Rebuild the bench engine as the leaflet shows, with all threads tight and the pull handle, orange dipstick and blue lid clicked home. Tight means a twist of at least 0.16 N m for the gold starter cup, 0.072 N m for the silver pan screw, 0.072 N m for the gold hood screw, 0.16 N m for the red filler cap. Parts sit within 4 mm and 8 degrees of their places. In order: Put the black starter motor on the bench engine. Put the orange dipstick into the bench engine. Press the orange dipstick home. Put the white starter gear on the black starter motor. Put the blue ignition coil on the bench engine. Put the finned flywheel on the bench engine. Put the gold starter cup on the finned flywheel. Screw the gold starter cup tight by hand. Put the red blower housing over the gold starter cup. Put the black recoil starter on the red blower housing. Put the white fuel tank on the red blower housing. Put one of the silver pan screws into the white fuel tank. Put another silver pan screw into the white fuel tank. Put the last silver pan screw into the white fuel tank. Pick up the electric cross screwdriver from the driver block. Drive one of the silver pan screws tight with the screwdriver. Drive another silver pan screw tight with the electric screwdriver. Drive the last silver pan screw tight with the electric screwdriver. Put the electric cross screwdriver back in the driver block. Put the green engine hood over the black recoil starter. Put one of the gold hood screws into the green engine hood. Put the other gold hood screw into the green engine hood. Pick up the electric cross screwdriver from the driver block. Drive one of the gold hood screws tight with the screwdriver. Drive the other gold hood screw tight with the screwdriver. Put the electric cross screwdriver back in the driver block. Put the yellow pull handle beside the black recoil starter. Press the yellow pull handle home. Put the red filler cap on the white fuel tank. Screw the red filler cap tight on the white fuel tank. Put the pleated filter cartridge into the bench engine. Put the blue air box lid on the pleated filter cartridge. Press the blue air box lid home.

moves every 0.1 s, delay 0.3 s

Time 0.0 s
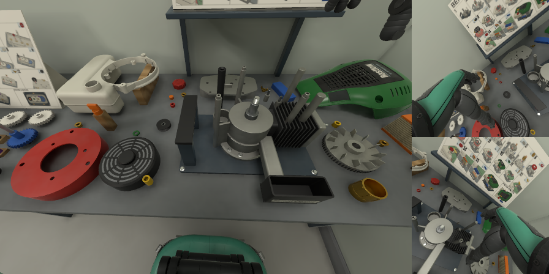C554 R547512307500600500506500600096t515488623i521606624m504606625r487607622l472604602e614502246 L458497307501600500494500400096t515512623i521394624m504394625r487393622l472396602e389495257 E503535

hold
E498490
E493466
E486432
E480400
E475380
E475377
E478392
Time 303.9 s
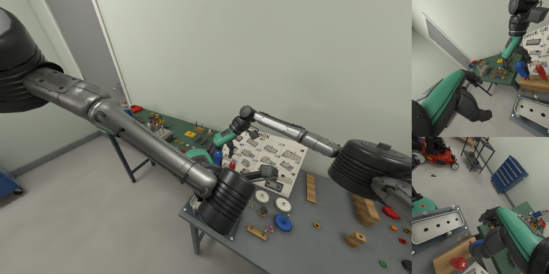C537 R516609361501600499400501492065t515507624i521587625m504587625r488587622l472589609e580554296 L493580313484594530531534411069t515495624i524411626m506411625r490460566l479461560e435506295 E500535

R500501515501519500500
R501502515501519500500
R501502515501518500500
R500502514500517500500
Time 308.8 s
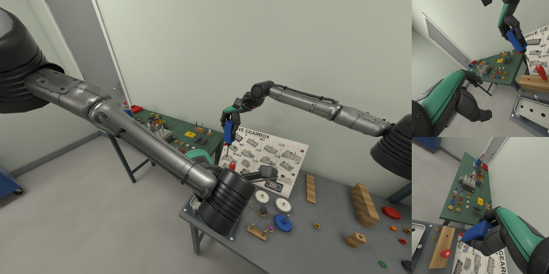C537 R527581379500600500438499579035t517521624i522571626m504571626r487569622l472566609e590538292 L493580313484594530531534411069t515495624i524411626m506411625r490460566l479461560e435506295 E500535

R529459505500517500500
R524465504500514499500
R517474502500510499500
R511483501500507500500
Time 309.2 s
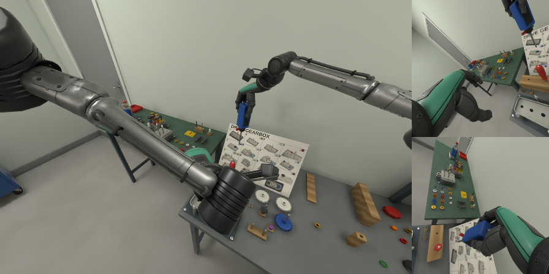C537 R540562381499600500462499593035t517521624i522571626m504571626r487569622l472566609e595529288 L493579313485594530531534411069t515495624i524411626m506411625r490460566l479461560e435506295 E500535

R505492501
hold
Rt501548478r501492498
R499498499500500499500
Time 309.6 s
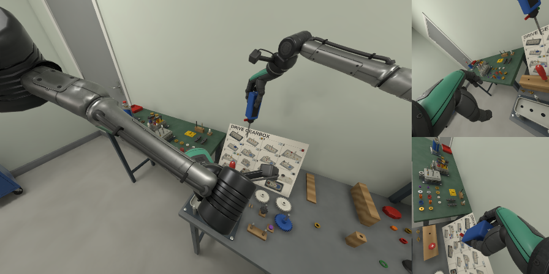C537 R547553382499600500475499597035t517521624i522571626m504571626r487569622l472566609e596524287 L493579313484594530531534411069t515495624i524411626m506411625r490460566l479461560e435506295 E500535

hold
hold
hold
hold
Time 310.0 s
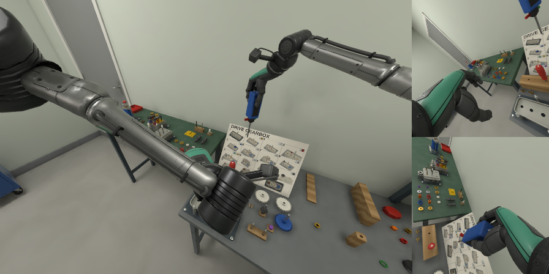C537 R547553382500600500475500597035t516521624i522571626m504571626r487569622l472566609e596524287 L493579313484594530531534411069t515495624i524411626m506411625r490460566l479461560e435506295 E500535

B500499498
B501494492
B502487482
B502479472
B503473462
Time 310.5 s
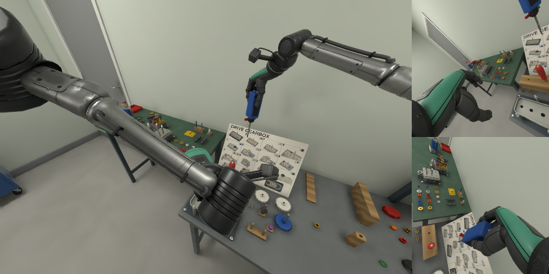C537 R547552382500600500475500597035t516521624i522571626m504571626r487569622l472566609e595524288 L494579313485594530531534411069t515495624i524411626m506411625r490460566l479461560e435506295 E500535

B503466454
R504499499500500501500 B504460446
R502499499 B504455439
B504452433
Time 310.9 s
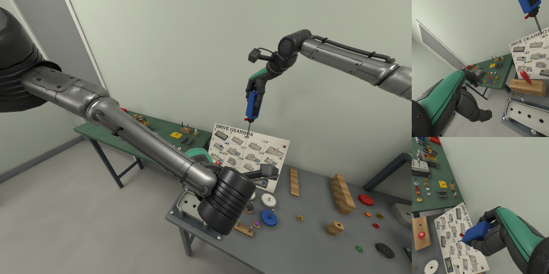C537 R547552382501600500475500597035t516521624i522571626m504571626r487569622l472566609e597524287 L494580313485594530532534411069t515495624i524411626m506411625r490460566l479461560e436506295 E500535

B503448427
B503444423
B504441420
B504440418
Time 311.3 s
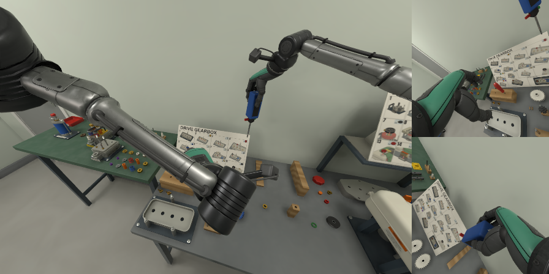C537 R547553382500600500475500597035t516521624i522571626m504571626r487569622l472566609e596524287 L494580313485594530532534411069t515495624i524411626m506411625r490460566l479461560e435506295 E500535

B503440417
B503440417
Rt501548478r502491497 B504441419
B504443422
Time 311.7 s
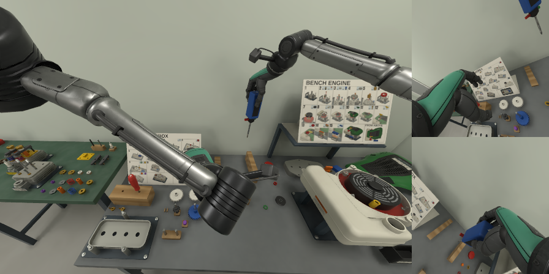C537 R547553382500600500475500597035t516521624i522571626m504571626r487569622l472566609e590524289 L493580313484594530531534411069t515495624i524411626m506411625r490460566l479461560e429506292 E500535

B504446426
B503450430
B503454436
B503459443
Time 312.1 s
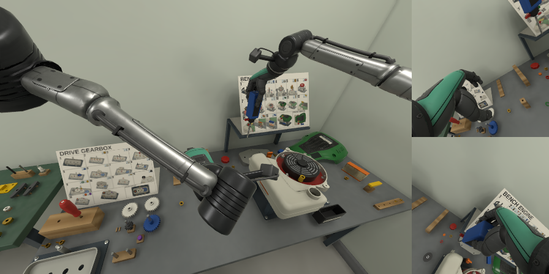C537 R547553382499600500475500597035t515521624i522571626m504571626r488570622l472566609e595524287 L493580313484594530531534411069t515495624i524411626m506411625r490460566l479461560e435506295 E500535

B504465451
B503471459
Rt504548478r501491497 B503477469
B502484478
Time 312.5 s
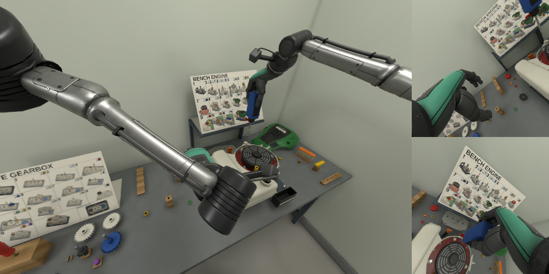C537 R547553382499600500475500597035t514521624i522571626m504571626r488570622l472566609e595524287 L493579313484594530531534411069t515495624i524411626m506411625r490460566l479461560e434506295 E500536

B501491488
hold
hold
hold
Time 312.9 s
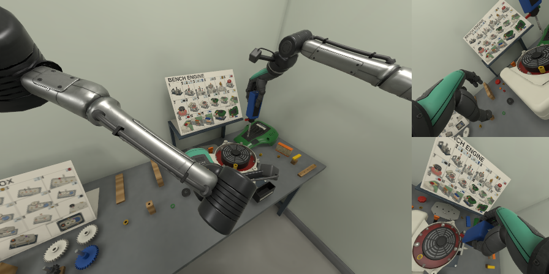C537 R547553382499600500475500597035t514521624i522571626m504571626r488570622l472566609e594524288 L493579313484594530531534411069t515495624i524411626m506411625r490460566l479461560e433506295 E500535

hold
hold
hold
hold
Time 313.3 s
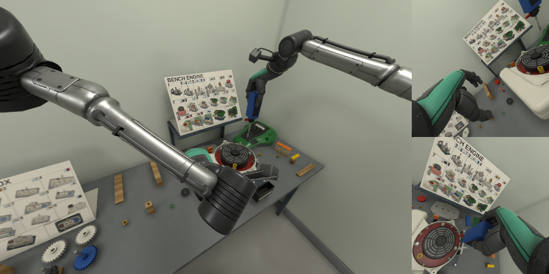C537 R547553382500600500475500597035t514521624i522571626m504571626r488570622l472566609e596524288 L494579313485594530532534411069t515495624i524411626m506411625r490460566l479461560e436506295 E500535

hold
hold
Rt505548478
hold
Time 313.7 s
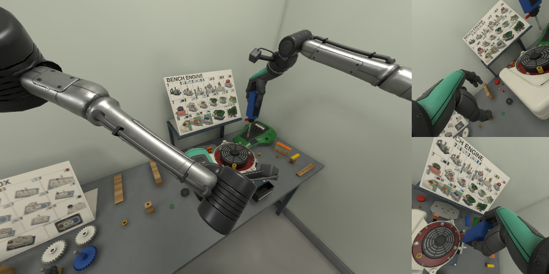C537 R547553382500600500475500597035t514521624i522571626m504571626r488570622l472566609e595524287 L493579313484594530531534411069t515495624i524411626m506411625r490460566l479461560e435506295 E500535

R504504499
R507511499
R513522498500501500500
R517531498
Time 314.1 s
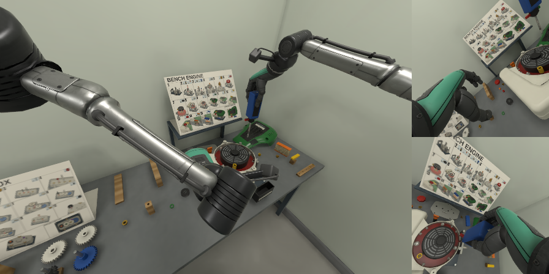C537 R547553382500600500475500597035t515521624i522571626m504571626r488570622l472566609e596524287 L493579313484594530531534411069t515495624i524411626m506411625r490460566l479461560e435506295 E500535

R516534498500501499500
R508531498
R502523499500501500500
R500513499
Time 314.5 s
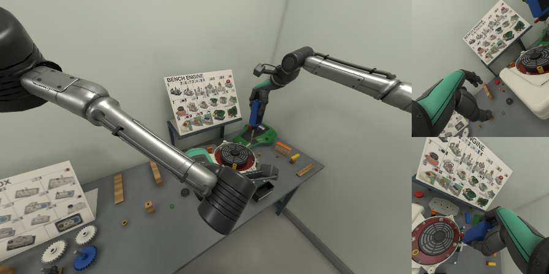C537 R553564382500600500476500597035t515521624i522571626m504571626r488570622l472566609e599528285 L493579313485594530531534411069t515495624i524411626m506411625r490460566l479461560e435506295 E500535

R500505499
hold
hold
hold
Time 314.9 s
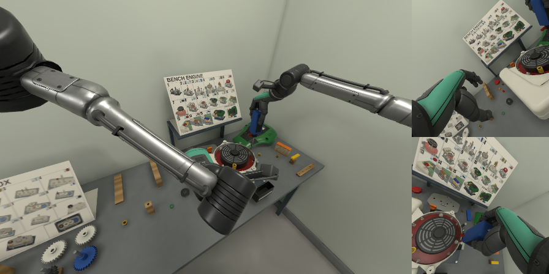C537 R554572382500600500477500597035t515521624i522571626m504571626r488570622l472566609e601532284 L493579313484594530531534411069t515495624i524411626m506411625r490460566l479461560e435506295 E500535

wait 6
R499497499
hold
Rt505548478r501492498
hold
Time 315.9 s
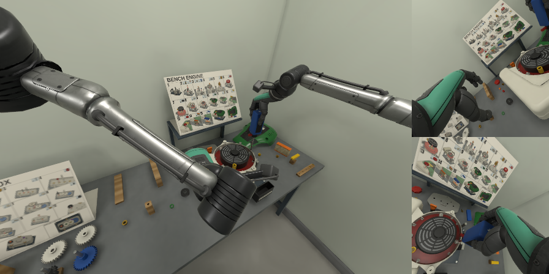C537 R554573382500600500477500597035t515521624i522571626m504571626r488570621l472566609e602533284 L493579313484594530531534411069t515495624i524411626m506411625r490460566l479461560e435506295 E500535

R500499500
R499500500
R497502499
R497503499
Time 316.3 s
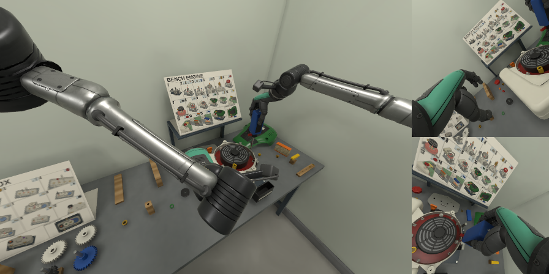C537 R554573381500600500477500597035t516521624i522571626m504571626r488570622l472566609e602533284 L493579313484594530531534411069t515495624i524411626m506411625r490460566l479461560e435506295 E500535

R498503500e499498501
R499503500e499497501
R500502501
R501503501
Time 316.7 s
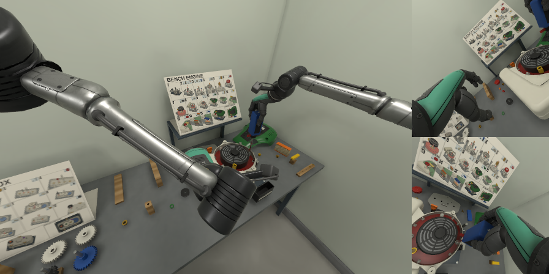C537 R553574382500600500477500597035t516521624i522571626m504571626r488570622l472566609e601533284 L493579313484594530531534411069t515495624i524411626m506411625r490460566l479461560e435506295 E500535

R501502501
R501502500
R500503500
R501503500
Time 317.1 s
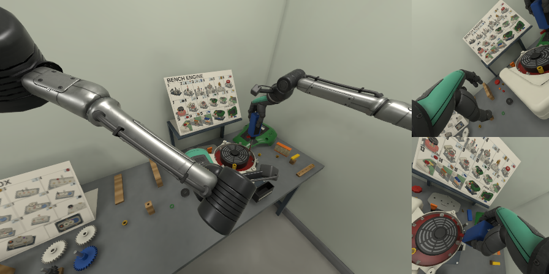C537 R553576382500600500477500597035t516521624i522571626m504571626r488570622l472566609e601533284 L493580313484594530531534411069t515495624i524411626m506411625r490460566l479461560e435506295 E500535

R500498499
R500498500
hold
hold
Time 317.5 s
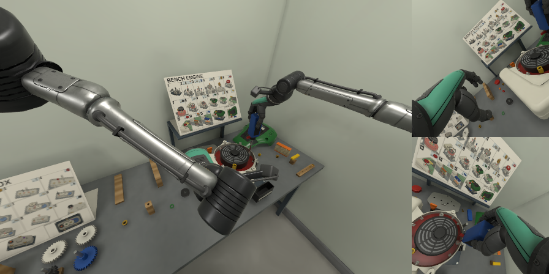C537 R554577383500600500477500597035t516521624i522571626m504571626r488570622l472566609e601533285 L493580313484594530531534411069t515495624i524411626m506411625r490460566l479461560e435506295 E500535

hold
hold
hold
R500499500
R501502500
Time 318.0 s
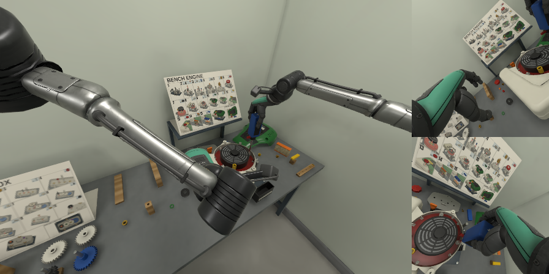C537 R554577382500600500477500597035t516521624i522571626m504571626r488570622l472566609e601533285 L493580313484594530531534411069t515495624i524411626m506411625r490460566l479461560e435506295 E500535

R501506500
R501509500
R500510500
R501509500
hold
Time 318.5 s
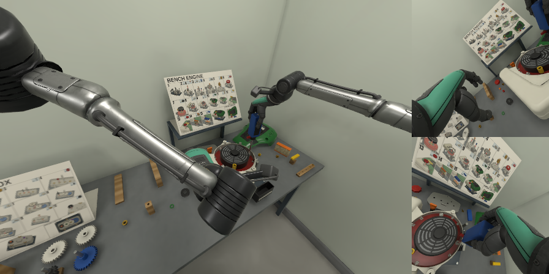C537 R554577383500600500477500597035t516521624i522571626m504571626r488570622l472566609e601534285 L493580313484594530531534411069t515495624i524411626m506411625r490460566l479461560e435506295 E500535

hold
hold
R501508500
hold
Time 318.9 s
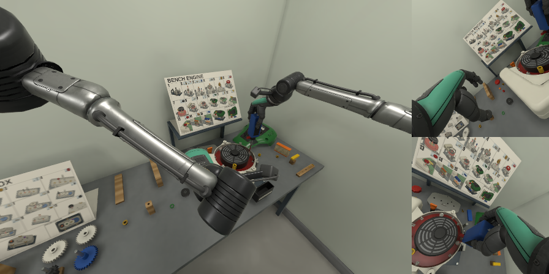C537 R554577383500600501477499597035t516521624i522571626m504571625r488570621l472566609e601534285 L494580313485594531532534411069t515495624i524411626m506411625r490460566l479461560e435506296 E500535

hold
R502507500499501500500
hold
R501508500
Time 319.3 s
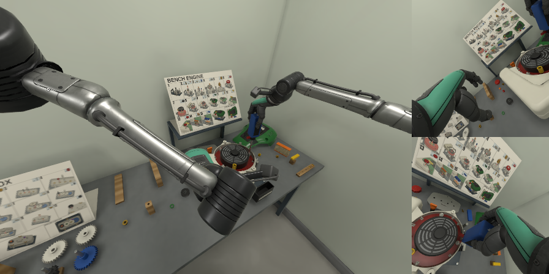C537 R554577383500600501477499597035t516521624i522571626m504571625r488570621l472566609e601534285 L494580313485594531531534411069t515495624i524411626m506411625r490460566l479461560e435506296 E500535

hold
R501508500500500499500
hold
hold
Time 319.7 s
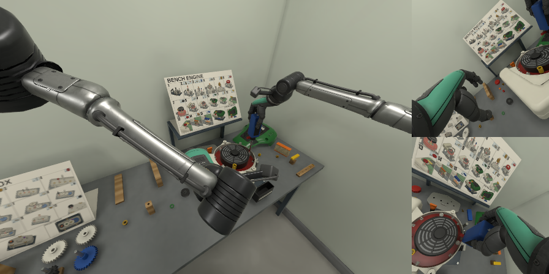C537 R554578383500600500478500598035t516521624i522571626m504571625r488570621l472566609e601534285 L494580313485594530531534411069t515495624i524411626m506411625r490460566l479461560e435506296 E500535

R502507500499501500500
hold
R501508501
hold
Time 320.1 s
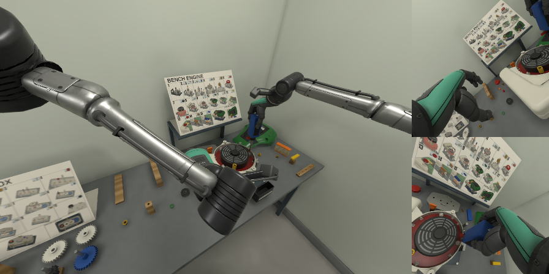C537 R554578383500600501478499598035t516521624i522571626m504571625r488570621l472566609e601534285 L494580313485594531532534411069t515495624i524411626m506411625r490460566l479461560e435506296 E500535

hold
Ri498471489m501484494
hold
hold
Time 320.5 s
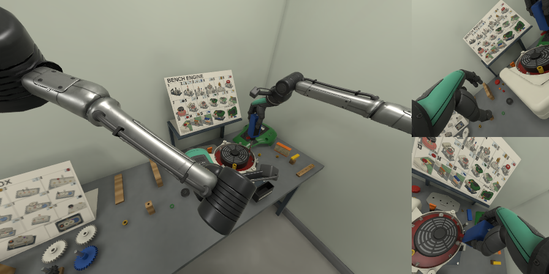C537 R554578383500600500479500598035t516521624i522571626m504571625r488570621l472566609e601534285 L493580313485594531531534411069t515495624i524411626m506411625r490460566l479461560e435506296 E500535

R502508500
hold
R501508500500501499500
hold
